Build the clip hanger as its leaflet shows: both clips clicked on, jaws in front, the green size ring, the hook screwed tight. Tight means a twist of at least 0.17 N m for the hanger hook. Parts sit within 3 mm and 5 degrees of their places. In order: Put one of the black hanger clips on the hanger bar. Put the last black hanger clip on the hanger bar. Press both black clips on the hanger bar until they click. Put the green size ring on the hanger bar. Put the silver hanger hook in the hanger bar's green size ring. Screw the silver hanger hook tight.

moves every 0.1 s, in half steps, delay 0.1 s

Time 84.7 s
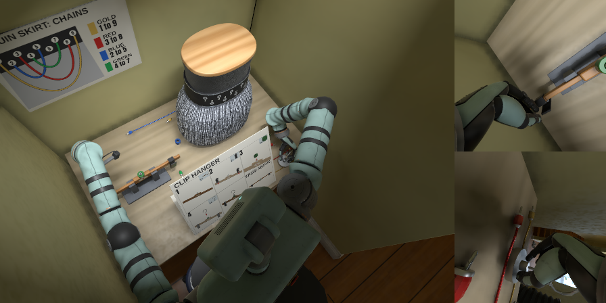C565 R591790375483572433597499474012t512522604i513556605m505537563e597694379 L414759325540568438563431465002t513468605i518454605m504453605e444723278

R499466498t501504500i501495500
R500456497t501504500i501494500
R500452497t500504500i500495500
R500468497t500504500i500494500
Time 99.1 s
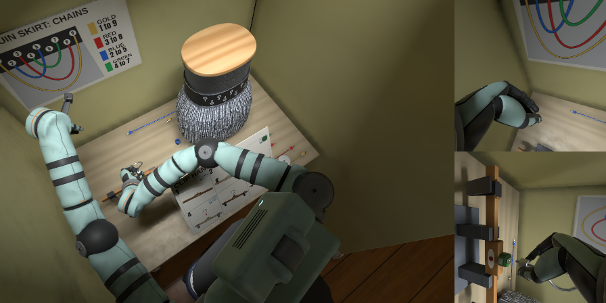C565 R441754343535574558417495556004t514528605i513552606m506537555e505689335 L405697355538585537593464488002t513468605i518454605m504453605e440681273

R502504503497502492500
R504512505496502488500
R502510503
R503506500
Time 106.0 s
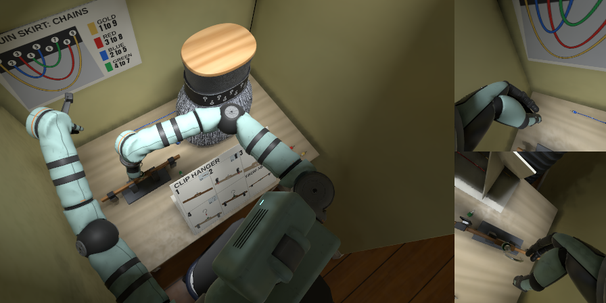C565 R439733341465576555505560420040t513513605i518565605m503565605e519678357 L405697355538585537593464488002t513468605i518454605m504453605e440681273

R506480508499438473500t500499500i500499500m500499500
R506486508499442473500t500504499i500496499m500498499
R505496506499450476500t500502500i500497500m500497500
R505512504499462483500t500502500i500498500m500499500
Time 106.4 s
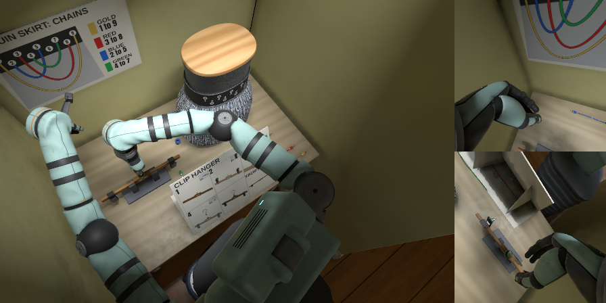C565 R441729343461586533558550436029t513519604i518560605m503560605e513677350 L405697355538585537593464488002t513468605i518454605m504453605e440681273

R505522504501476489500t500505499i500496500m500498500
R504516502502488496500t500501500i500499500m500499500
R504504499502496499500t500499500
Ri500502500
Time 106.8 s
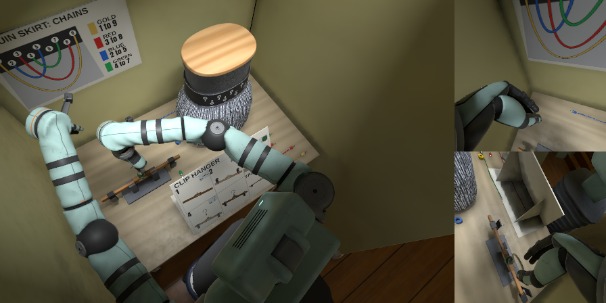C565 R441732344464590524574543449022t513523604i517556605m503558605e510680345 L405697355538585537593464488002t513468605i518454605m504453605e440681273

L505496496
R503498498
R503516500501502502500
R504536502
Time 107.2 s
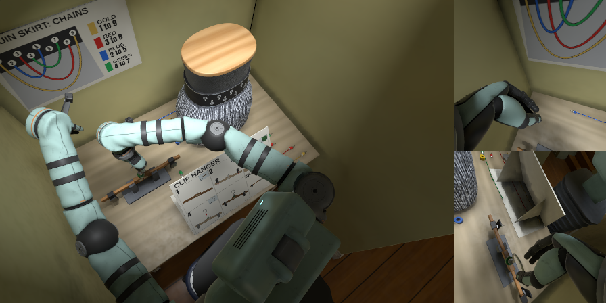C565 R441733344464590525575544450024t513521604i518558605m503558605e510680344 L405697355538585537593464488002t513468605i518454605m504453605e440681273

R504542499500506500500
R503536498500514500500
R502522496501544502500
R501506494501576502500e496498495
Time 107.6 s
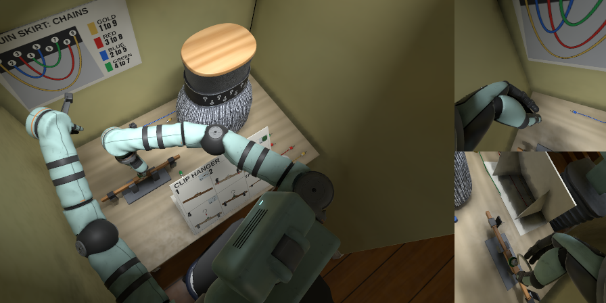C565 R441742344465590527572544446024t513521604i518558605m503558605e509685344 L405697355538585537593464488002t513468605i518454605m504453605e440681273

R501498494498592501500
R499496496498598501500
R498496497500600500500
R499496498500600500500
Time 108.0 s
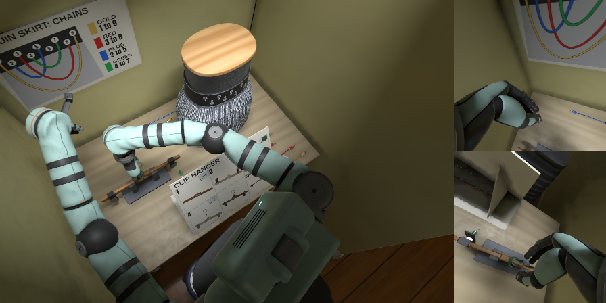C565 R441743344493590544514544411024t513521604i518558605m503558605e510685344 L405697355538585537593464488002t513468605i518454605m504453605e440681273

R499496498500600503500e504486512
R497496500500600503500
R498496501498600501500
R498496501498600501500
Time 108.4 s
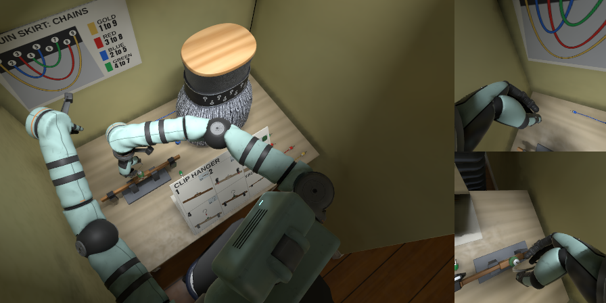C565 R441743344525590536448544427025t512521604i518558605m503558605e511681347 L405697355538585537593464488002t513468605i518454605m504453605e440681273

R500496503500600500500e505476506
R501498504500600500500
R501496504500600503500
R502494503500584503500
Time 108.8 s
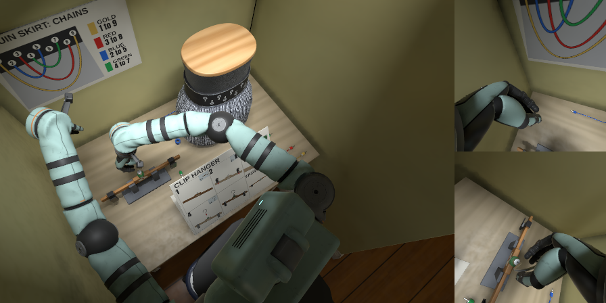C565 R440743344543590509412544483025t512521604i518558605m503558605e513676349 L405697355538585537593464488002t513468605i518454605m504453605e440682273

R503492498500508500500
R504486495500426500500t501501501e494520492
R507476492500390500500t500501500e494522492
R509466493500384500500e490516490
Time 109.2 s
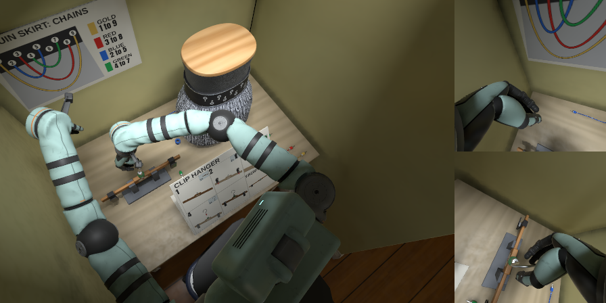C565 R440741344541590514415544472024t513521605i518558605m503558605e513675349 L405697355538585537593464488002t513468605i518454605m504453605e440681273

R509464495500384500500
R509464495502384499500t500499500
R510476497502384499500
R510488497502384499500
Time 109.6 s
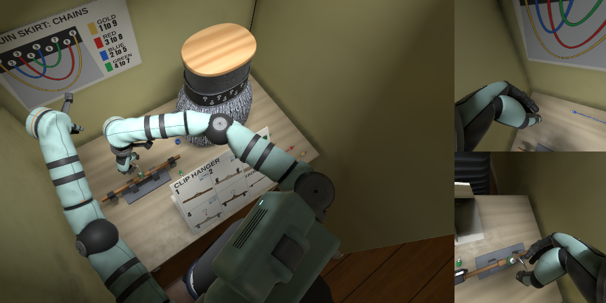C565 R441734344515590541468544416024t513521604i517558605m503558605e512677348 L405697355538585537593464488002t513468605i518454605m504453605e440681273

R510494500502384499500
R508498501500384497500e487510477
R510498503502384499500
R508496504502384499500
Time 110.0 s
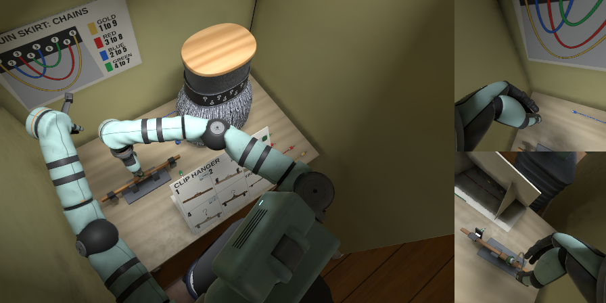C565 R441733344477590538546544423025t513521604i517558605m503558605e510680345 L405697355538585537593464488002t513468605i518454605m504453605e440681273

R506498505502384499500
R506500505500384500500
R504504505500384500500
R501510504502394499500e504518502
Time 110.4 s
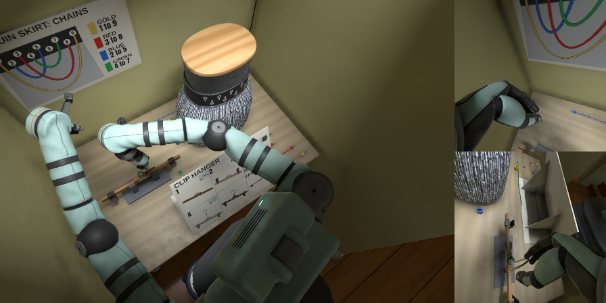C565 R441734344457590511587544478025t513521604i517558605m503558605e511683346 L405697355538585537593464488002t513468605i518454605m504453605e440681273

R502532503502438499500e503524498
R504550499501492502500
R504536495501548502500
R504512492500590500500
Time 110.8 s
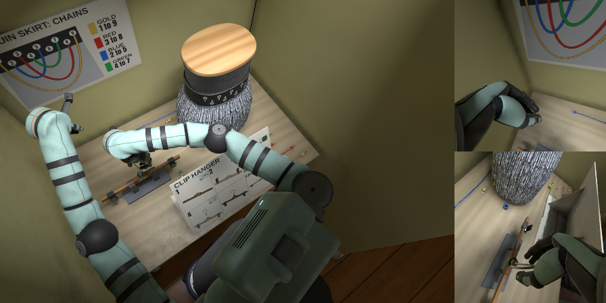C565 R441742344457590493589544516024t513521604i517558605m503558605e511688347 L405697355538585537593464488002t513468605i518454605m504453605e440681273

R504500492498610501500
R502498493500614503500
R499496493500616500500
R499496493500616500500
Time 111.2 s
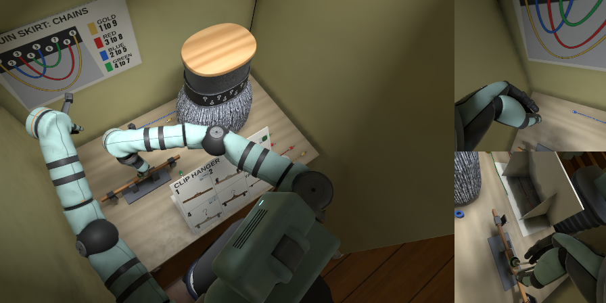C565 R441743344465590527571545445025t512520604i517558605m503558605e510688344 L405697355538585537593464488002t513468605i518454605m504453605e440681273

R498496494500616500500e499490498
R498498494498616501500t500501500
R498496497498616501500
R497496500500616500500
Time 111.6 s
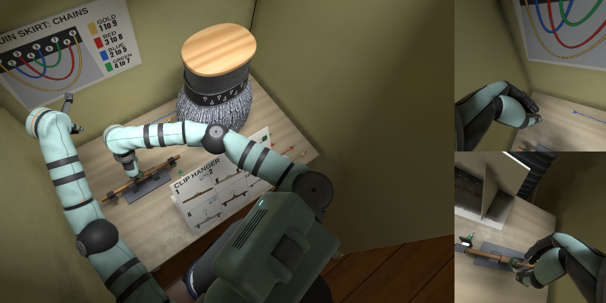C565 R441743344499590544501544410025t512520605i517558605m503557605e510686345 L405697355538585537593464488002t513468605i518454605m504453605e440681273

R496496501500616500500t501501500e507484509
R497498500500616503500m500501500
R498496501500616503500
R498496504498616501500e507476509
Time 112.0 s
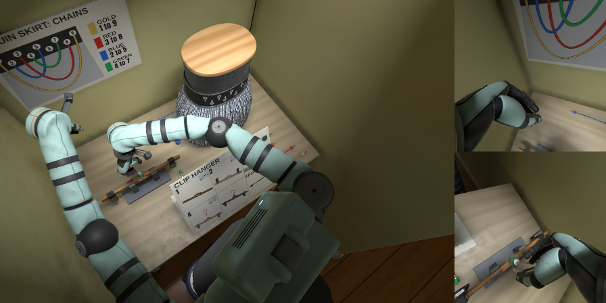C565 R440743343534590529431544443025t512521605i517558605m504558605e512682348 L405697355538585537593464488002t513468605i518454605m504453605e440681273

R499498506498616501500m500500501
R502496506500608500500t502501500
R502496503500568500500
hold
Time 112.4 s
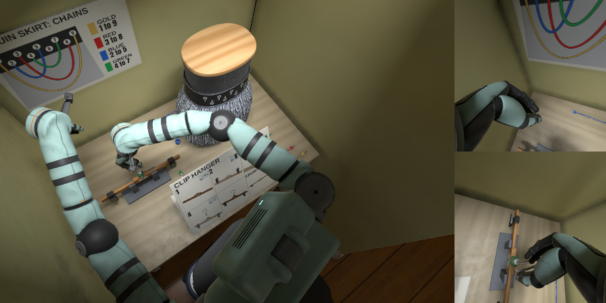C565 R440743344544590495411544511025t513521605i517558605m504559606e514676350 L405697355538585537593464488002t513468605i518454605m504453605e440681273

Rm500499499
R504496499501500502500
hold
hold
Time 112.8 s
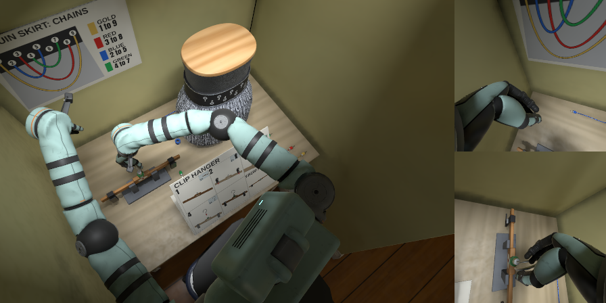C565 R440743344543590493411543515024t513521605i517558605m504558605e514675351 L405697355538585537593464488002t513468605i518454605m504453605e440681273

R504492495500450500500m499499500
R504486492500400500500e491526492
R507476492500386500500t499500500e489520489
R508466494500384500500e489516486
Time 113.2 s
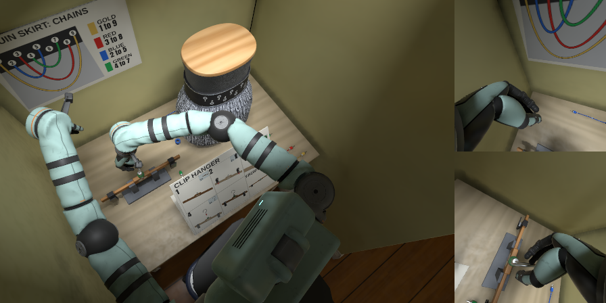C565 R440741344541590514414544472024t514522605i517558605m503557605e514677350 L405697355538585537593464488002t513468605i518454605m504453605e440681273

R508462494502382499500e487512480
R509466495502384499500e483510478
R510478497502384499500m501501500e484512477
R512488499502384499500e486514478
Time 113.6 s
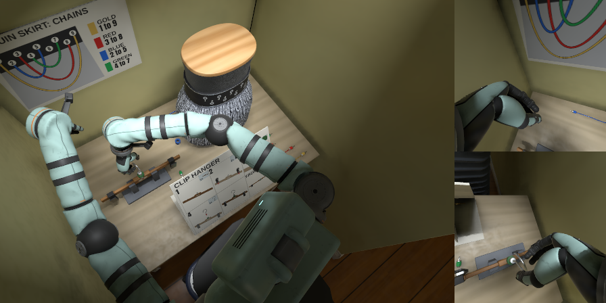C565 R441734344515590541468544416024t513522605i517558605m503557605e512679348 L405697355538585537593464488002t513468605i518454605m504453605e440681273

R511494501502384499500e486514478
R510498500502384499500e485514481
R510498503502384499500e489510486
R508498504502384499500
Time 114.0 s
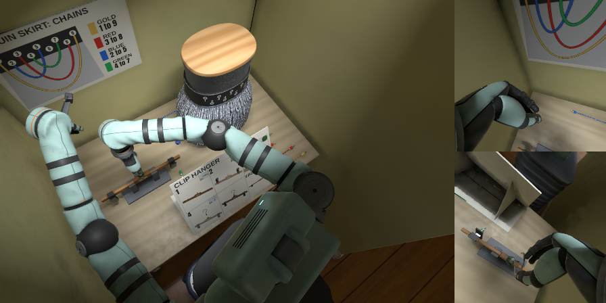C565 R441734344477590538546544423024t513522605i517558605m504558605e510681346 L405697355538585537593464488002t513468605i518454605m504453605e440681273

R505496504502384499500
R504498505500384500500
R504504505500386500500
R502512506502394499500
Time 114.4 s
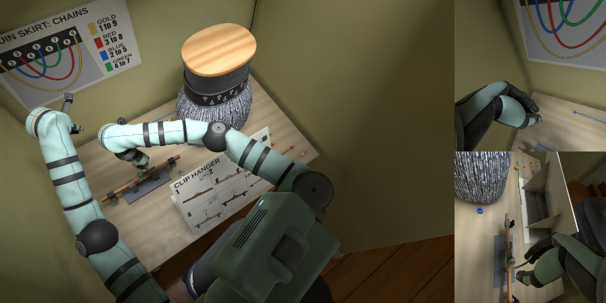C565 R441734344456590506589544488024t513522605i517558605m504558605e510684346 L405697355538585537593464488002t513468605i518454605m504453605e440681273

R502532503502438499500
R503548498501492502500
R504536495501548502500
R505514494500588500500
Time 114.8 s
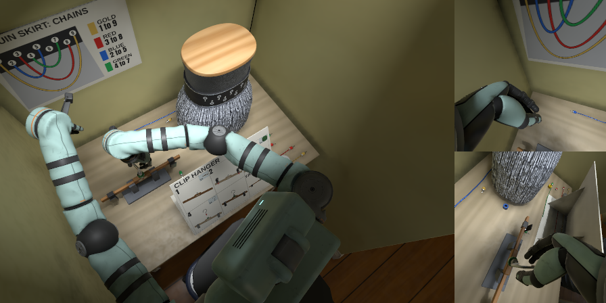C565 R441742344457590493589544515024t513522605i517558605m504558605e511691346 L405697355538585537593464488002t513468605i518454605m504453605e440681273

R504500492500608500500
R504496492501616502500e491486489
R501496492501616502500m499499500e492486493
R499496493498616501500t501500500
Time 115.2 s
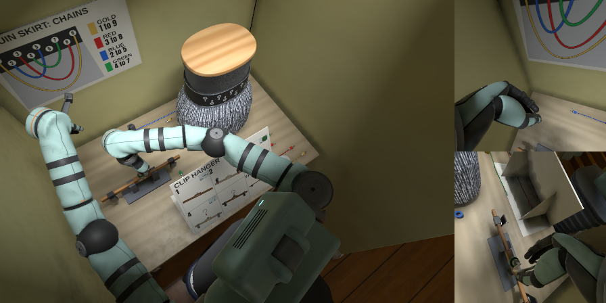C565 R441743344463590524576544453024t512521605i517558605m504558605e510689344 L405697355538585537593464488002t513468605i518454605m504453605e440681273

R499496496498616501500
R498494497498616501500
R498496497498616501500t501500500
R498496497500616500500e507488509
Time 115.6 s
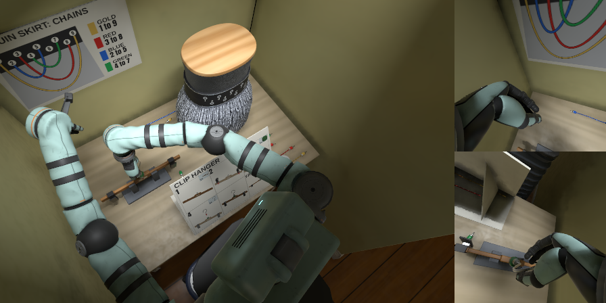C565 R441743344494590544511544411024t512521605i517558605m503558605e510688345 L405697355538585537593464488002t513468605i518454605m504453605e440681273

R497496500500616500500
R497496502500616503500
R498496504500616503500
R500496503498614501500e507476512
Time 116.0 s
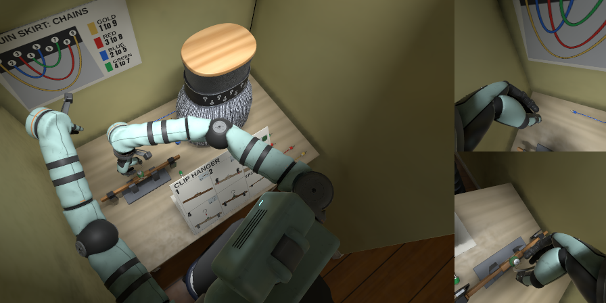C565 R441743344534590529431544443025t512521605i517558605m503558605e512685348 L405697355538585537593464488002t513468605i518454605m504453605e440681273

R501498504498616501500
R501496504498600501500
R502492499500518500500
R504486495500430500500
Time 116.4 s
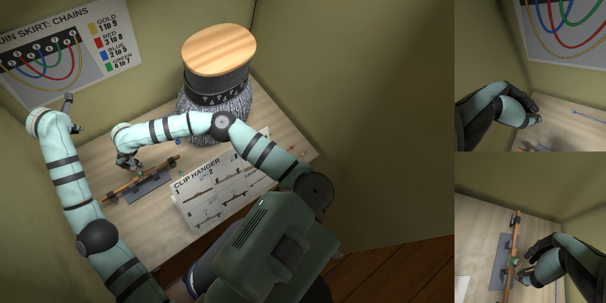C565 R440743344544590498410544503025t513521605i517558605m503558605e514679351 L405697355538585537593464488002t513468605i518454605m504453605e440681273

R507476492500390500500
R508464494500384500500e489506483
R511462494500384500500e485500481
R511466494500384500500e484502477
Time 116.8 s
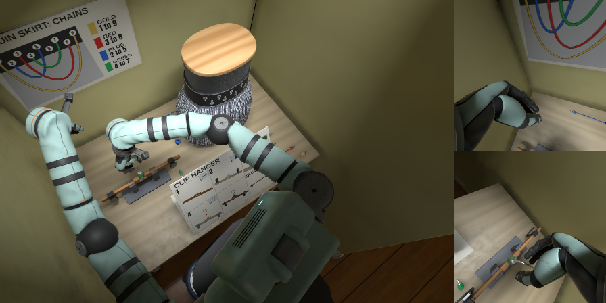C565 R441737344531590531435544438024t513521605i517558605m503557605e513681350 L405697355538585537593464488002t513468605i518454605m504453605e440681273

R510478497500384500500t499500500
R509488498502384499500
R510496500502384499500
R510496503502384499500
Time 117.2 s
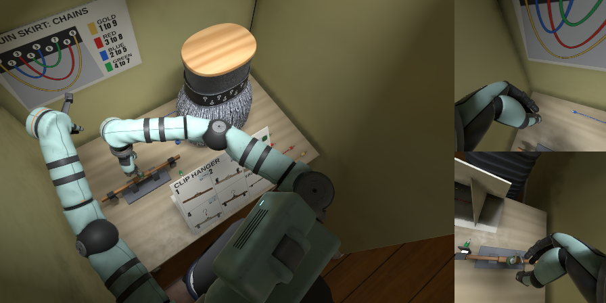C565 R441734344500590544498544410024t513521605i517558605m503557605e511682346 L405697355538585537593464488002t513468605i518454605m504453605e440681273

R508498501502382499500
R508498504502384499500
R508496504502384499500e499506498
R505498504500384500500e502508503
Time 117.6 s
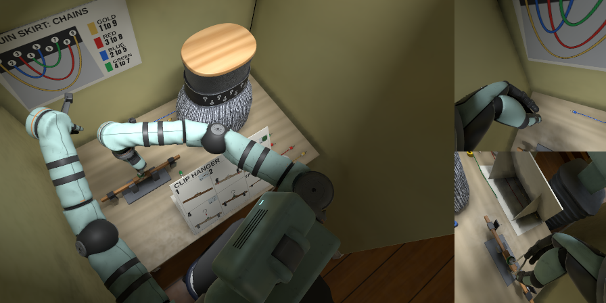C565 R441734344463590524575544451024t512521605i517558605m503557605e510685344 L405697355538585537593464488002t513468605i518454605m504453605e440681273

R502504506500386500500
R502506506500394500500
R504504502501434502500
R504500499501478502500
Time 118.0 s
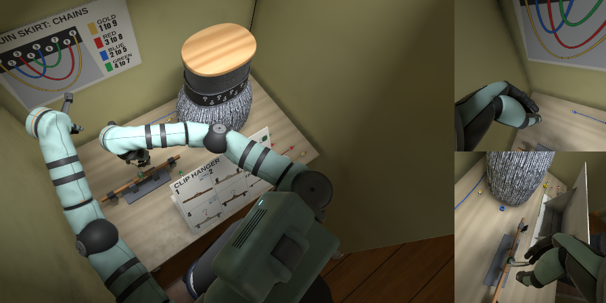C565 R441735344457590490588544520024t512521605i517558605m503557605e511688346 L405697355538585537593464488002t513468605i518454605m504453605e440681273

hold
hold
R503524498500504500500
R503550498500516500500
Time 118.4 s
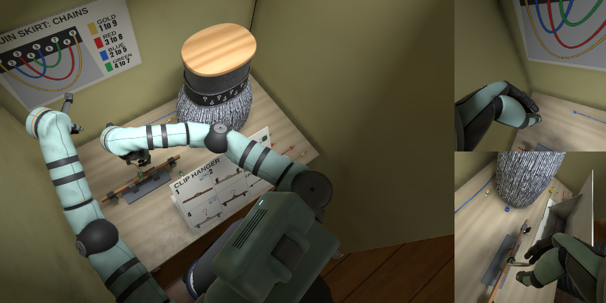C565 R441735344457590488586544524024t512521605i517558605m503557605e512689347 L405697355538585537593464488002t513468605i518454605m504453605e440681273

R503538498500552500500
R504512495500588500500
R504500492500608500500
R503496490500614500500t501500500
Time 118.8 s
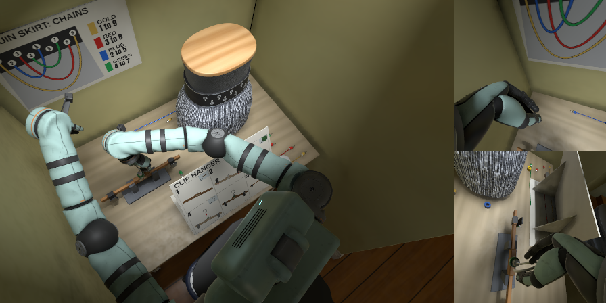C565 R441743344456590505589544490024t512521605i517558605m503557605e511692344 L405697355538585537593464488002t513468605i518454605m504453605e440681273

R501496492500616500500
R499498493500616500500
R499498493500616500500m500501500e501490502
R499496496501616502500
